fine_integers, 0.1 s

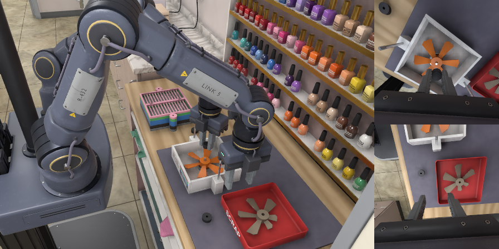R 454 -366 185, 0 0 -100, 100 -1 0, 46. L 465 -144 119, 0 0 -100, 49 -87 0, 21. Base. Camera 141 -803 755, 29 74 -61, 94 -34 3
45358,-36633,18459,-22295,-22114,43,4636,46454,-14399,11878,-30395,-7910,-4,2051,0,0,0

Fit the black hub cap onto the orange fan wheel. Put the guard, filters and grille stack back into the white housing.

45368,-36641,18451,-22298,-22109,45,4636,46468,-14398,9524,-30382,-7910,5,0,1,-3,1
